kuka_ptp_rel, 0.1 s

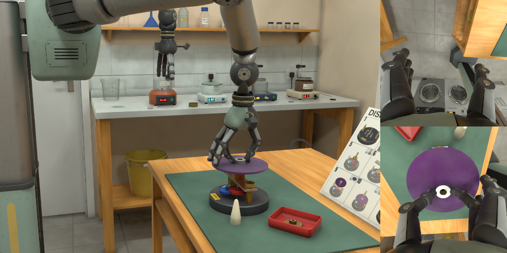R joints 101 38 -122 106 -64 2 -24, 492 -216 994, -2 0 -100, -100 0 2, 26, tips 0 -23 144, 23 78 145, 0 20 146, -23 77 145. L joints -20 129 8 116 -58 25 -137, 440 429 1166, 0 0 -100, 0 -100 0, 126, tips 0 76 145, 23 -74 147, 0 -74 147, -23 -74 147. Torso joints 876. Base. Camera 59 -1200 1320, 28 94 -22, 96 -28 1

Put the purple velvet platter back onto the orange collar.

R: PTP_REL {A1 0.02, A2 0.05, A3 0.00, A4 0.10, A5 -0.01, A6 -0.04, A7 0.03}
R: GRIP(11.0)
L: PTP_REL {A1 0.11, A2 -0.03, A3 -0.03, A4 0.09, A5 -0.03, A6 -0.03, A7 0.02}
